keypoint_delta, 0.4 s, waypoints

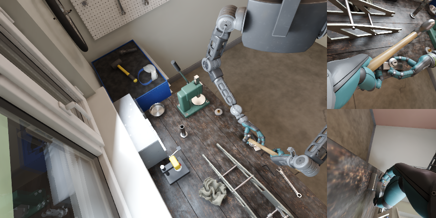R 319 1216 451, -18 49 -85, 96 -9 -26, 55, tips 18 24 125, 21 82 126, 4 106 126, -13 107 121. L 415 1130 373, 23 53 82, 70 -67 23, 0, tips 8 -66 107, 14 -33 94, 5 -51 67, -10 -37 60. Base. Camera 1243, -17 83 53, 98 20 0

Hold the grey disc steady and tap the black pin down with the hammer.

R505501506515499495486502503t500507499i500491499m500500500 L501499499498500501497499501t508485487i497503492m500500496r500498494
